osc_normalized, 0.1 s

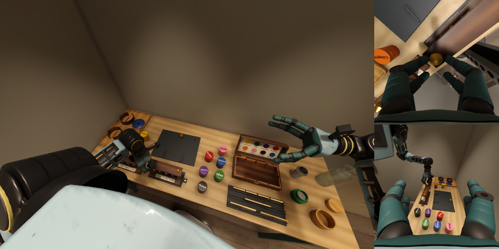R 446 -113 410, -26 96 -12, 95 28 15, 112, tips 19 -66 131, 19 66 131, -19 66 131, -19 -66 131. L 248 329 127, 0 -2 -100, -50 -86 2, 29, tips 19 23 131, 19 -22 131, -19 -23 131, -19 22 131. Base. Camera 120 36 748, 56 30 -78, 47 -88 0

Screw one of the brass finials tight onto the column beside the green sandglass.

[0.000, 0.000, 0.000, 0.000, 0.000, 0.000, -1.00, 0.000, 0.000, 0.000, 0.000, 0.000, 0.000, 0.000, 0.000, 0.000, 0.000, 0.000, 0.000, 0.002, -0.026, 0.005, -0.006, -0.007, 0.326, 0.48, 0.000, 0.000, 0.000, 0.000, 0.000, 0.000, 0.000, 0.000, 0.000, 0.000, 0.000, 0.000, 0.000, 0.000, 0.000]
